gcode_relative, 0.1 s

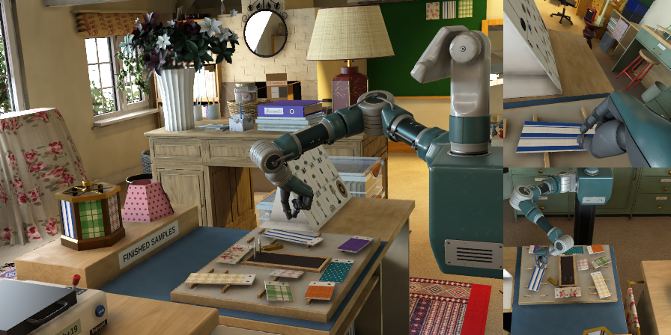R 532 -295 107, 19 -15 -97, -63 -77 -1, 0, tips 15 38 125, 17 54 126, 6 43 74, -10 40 66, -21 39 60. Camera -43 1227 597, 40 -89 -21, -91 -40 -6

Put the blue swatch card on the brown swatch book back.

G91 G1 X-0.1 Y-0.8 Z-1.1 A0.0 B0.0 C2.0 S8.3
M100 (thumb) 0.0 -5.6 0.0
M100 (index) -0.7 5.6 -0.1
